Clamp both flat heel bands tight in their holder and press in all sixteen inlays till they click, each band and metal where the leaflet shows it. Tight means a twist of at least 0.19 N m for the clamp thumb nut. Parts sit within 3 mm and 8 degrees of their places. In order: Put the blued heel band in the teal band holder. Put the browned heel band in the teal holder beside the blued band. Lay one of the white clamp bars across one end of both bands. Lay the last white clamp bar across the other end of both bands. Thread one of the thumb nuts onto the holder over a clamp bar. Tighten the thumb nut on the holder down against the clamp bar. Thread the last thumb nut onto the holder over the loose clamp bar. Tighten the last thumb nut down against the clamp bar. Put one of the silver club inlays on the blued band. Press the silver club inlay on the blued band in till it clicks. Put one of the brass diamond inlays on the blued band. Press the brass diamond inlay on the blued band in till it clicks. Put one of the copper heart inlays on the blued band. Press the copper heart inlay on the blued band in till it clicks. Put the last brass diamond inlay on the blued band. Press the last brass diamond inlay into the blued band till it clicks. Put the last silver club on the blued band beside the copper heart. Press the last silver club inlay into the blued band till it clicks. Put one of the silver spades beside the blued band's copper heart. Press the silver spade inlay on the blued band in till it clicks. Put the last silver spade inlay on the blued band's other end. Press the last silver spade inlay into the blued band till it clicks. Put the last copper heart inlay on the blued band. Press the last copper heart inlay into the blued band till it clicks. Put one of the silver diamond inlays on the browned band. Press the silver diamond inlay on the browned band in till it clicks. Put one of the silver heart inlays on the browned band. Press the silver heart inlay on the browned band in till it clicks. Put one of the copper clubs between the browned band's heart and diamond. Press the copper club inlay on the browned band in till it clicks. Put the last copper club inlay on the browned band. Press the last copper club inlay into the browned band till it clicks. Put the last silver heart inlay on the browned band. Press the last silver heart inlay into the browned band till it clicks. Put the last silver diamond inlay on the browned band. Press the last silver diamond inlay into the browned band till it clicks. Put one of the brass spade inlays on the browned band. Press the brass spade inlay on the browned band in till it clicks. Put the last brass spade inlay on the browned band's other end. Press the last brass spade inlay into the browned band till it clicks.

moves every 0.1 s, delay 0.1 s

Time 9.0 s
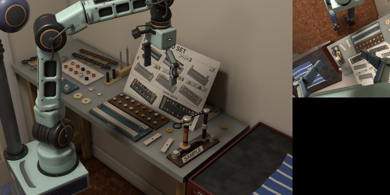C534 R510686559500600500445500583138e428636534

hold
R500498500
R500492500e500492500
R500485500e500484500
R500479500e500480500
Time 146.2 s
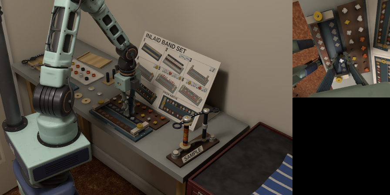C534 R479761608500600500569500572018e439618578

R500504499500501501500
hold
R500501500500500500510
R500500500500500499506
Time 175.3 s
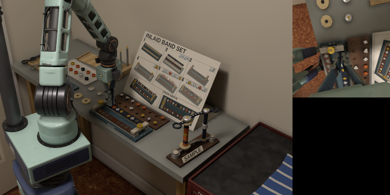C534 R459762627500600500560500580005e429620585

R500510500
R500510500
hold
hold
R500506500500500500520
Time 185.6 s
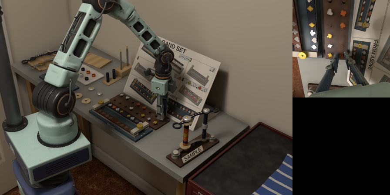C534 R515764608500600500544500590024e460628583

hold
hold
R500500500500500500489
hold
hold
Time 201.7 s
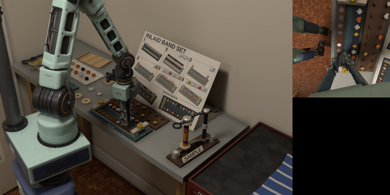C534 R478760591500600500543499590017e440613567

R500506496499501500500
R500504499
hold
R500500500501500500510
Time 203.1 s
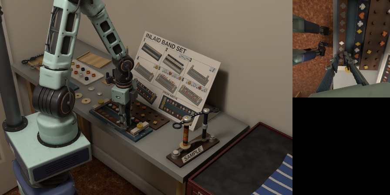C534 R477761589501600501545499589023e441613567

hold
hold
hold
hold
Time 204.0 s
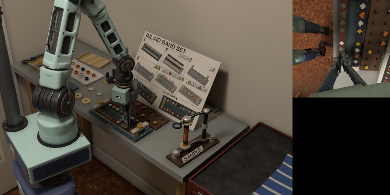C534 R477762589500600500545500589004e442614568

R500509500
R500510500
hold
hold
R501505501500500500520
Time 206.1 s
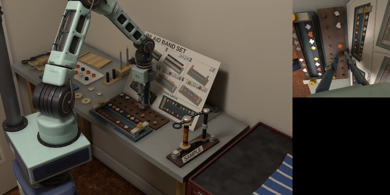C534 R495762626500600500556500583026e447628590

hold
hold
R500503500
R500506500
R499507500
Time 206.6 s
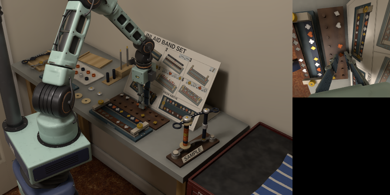C534 R495763626500600500556500583026e448628590

R499506500500499500500
hold
hold
R500500499500500500489
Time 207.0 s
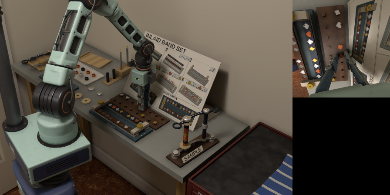C534 R495765626500600500555500583026e448629591

hold
hold
hold
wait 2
R500496500
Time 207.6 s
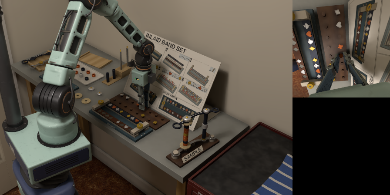C534 R495765626500600500555500583017e448629591

R499492499
R496488495
R493486490
R487489481
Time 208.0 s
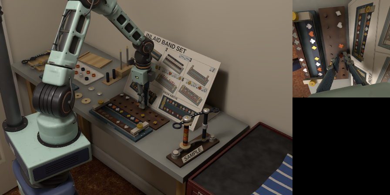C534 R494762625500600500555500583017e447627589

R480495471500499500500
R475498464
R473499461499499501500
R472500461499499501500
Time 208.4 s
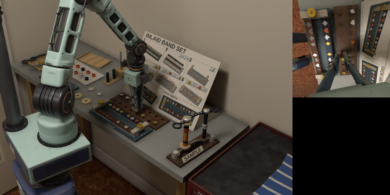C534 R487758614500600500555499584017e442620580

R473501463499499500500
R478503468499499500500
R483505475
R490507486500499501500
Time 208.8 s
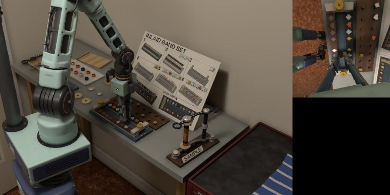C534 R476759597500600500553500585017e438614570

R496508494
R500506498
R500503500
R500501501
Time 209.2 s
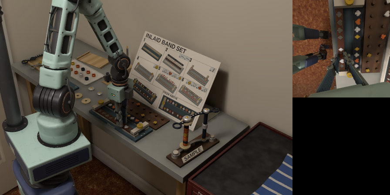C534 R473762593500600500553500585017e439614569

R500501500500500500506
R500500500
hold
hold
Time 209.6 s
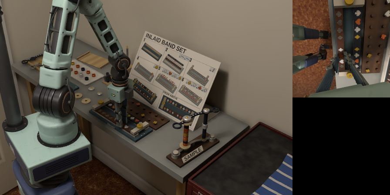C534 R473762593500600500553500585024e440614570

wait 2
R500498500
R500496500
hold
R500498500
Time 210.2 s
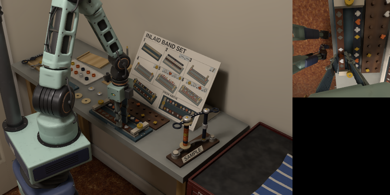C534 R473761593500600500553500585024e439613569

R500499500499500500484
hold
hold
hold
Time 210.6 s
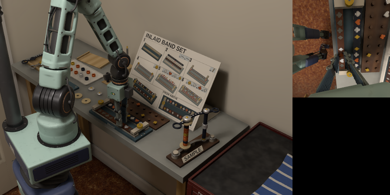C534 R473761593500600499553501585016e438613569

hold
hold
R500501500
R500504500
R500507500
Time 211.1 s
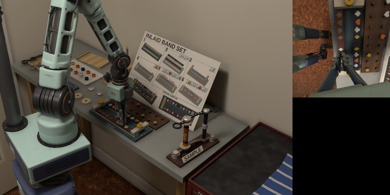C534 R473761593500600499553501585005e439613569

R500509500
R500510500500500500497
R500510500
hold
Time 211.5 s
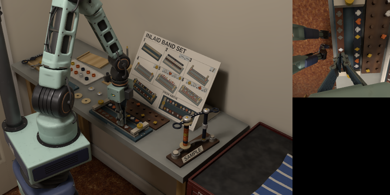C534 R473762593500600500553500585000e440614571

hold
R500504501500500500520
R501499504
R504492511500498500500
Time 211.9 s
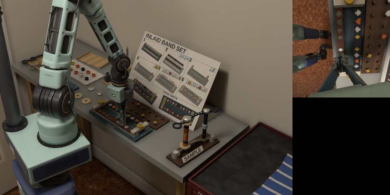C534 R473762593500600500553500585005e440614570

R508488520500495500500
R514490532500491500500
R518496542500489500500
R520500548500488500500
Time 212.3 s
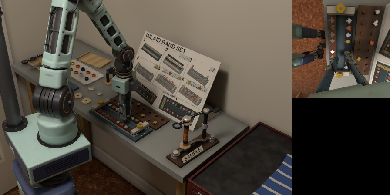C534 R478758604500600500544500590026e439615572

R520500548500488500500e508517528
R520500546501488500500e509517526
R518502542501489500500
R513506531501492500500
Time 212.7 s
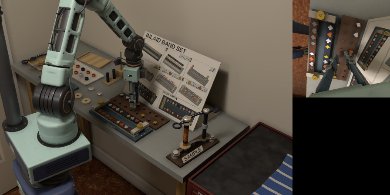C534 R486758625499600499527501596026e442622584

R507508517501496500500
R503507508501498499500
R502506503501499499500
hold
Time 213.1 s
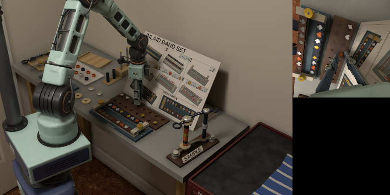C534 R489762633500600499521501598026e446627590

hold
R500500500
hold
hold
hold
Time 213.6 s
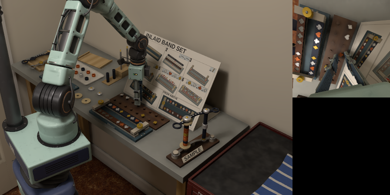C534 R489762633500600500521500598026e446628591

R500502500
R499505500
R499507500
R500506500
R500504500
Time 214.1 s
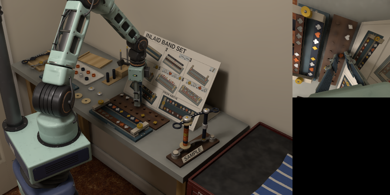C534 R489764633500600500521500598026e446629591

hold
hold
R500500500500500500489
hold
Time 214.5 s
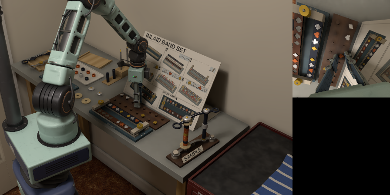C534 R489765633500600500521500598026e447629592

hold
hold
hold
hold
R500496500
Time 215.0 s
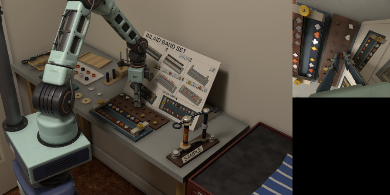C534 R489765633500600500521500598017e447629592

R498492499
R495488496500501500500
R491485493500503500500
R480488486500506500500
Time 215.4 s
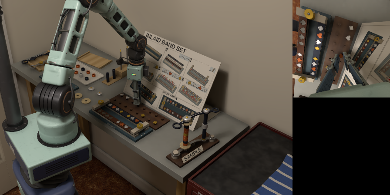C534 R487761632500600500522500598017e445627590

R470495479500509500500
R464498475500511500500
R462499474499512501500
R461500473499512501500
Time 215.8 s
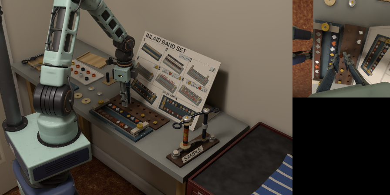C534 R474758622500600500536500593017e438620583

R462501474500512500500
R467503477500510500500
R475505483499507501500
R486507490499504501500
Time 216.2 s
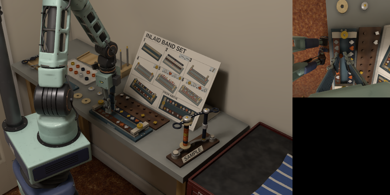C534 R459759611500600500550499586017e430615575

R494508495
R498506499
R500504500
hold
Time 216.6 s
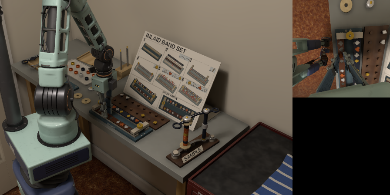C534 R456762609500600500553500585017e429615576

R500500500500500500506
hold
hold
hold
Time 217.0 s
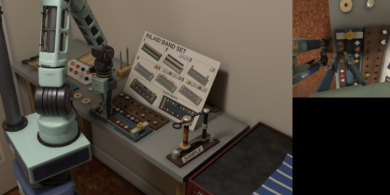C534 R456762609500600500553500585023e429615576

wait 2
R500498500
R500496500
hold
R500498500
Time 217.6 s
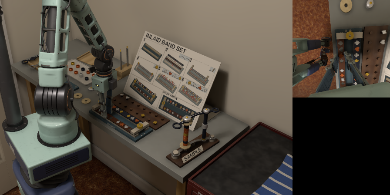C534 R456761609500600500552500585024e429615575

hold
R500500500500500500483
hold
hold
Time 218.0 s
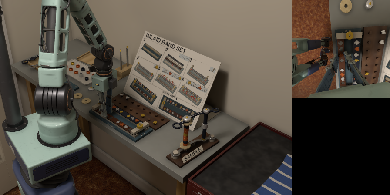C534 R456761609500600500552500585022e429614575

hold
hold
hold
R500502500
R500505500
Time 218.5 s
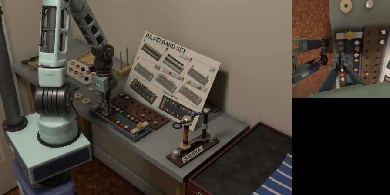C534 R456761609500600500552500585003e429614575

R500508500
R501509500
R500510500
hold
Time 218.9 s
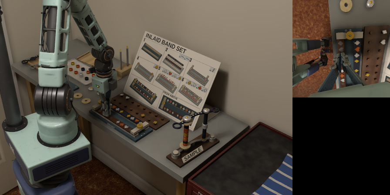C534 R456762609500600500553500585000e430615576

hold
hold
R501504501500500500518
R502499503
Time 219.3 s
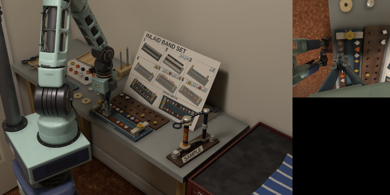C534 R456762609500600500552500585000e430615576

R506492510500501500500
R510488517
R517490530500502500500
R522496540500503500500
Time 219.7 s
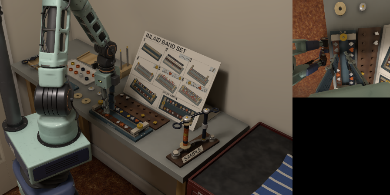C534 R460759615500600500554500584024e429615576

R524500544500503500500
R525500544500503500500
R524501542500503500500
R522502538501503499500
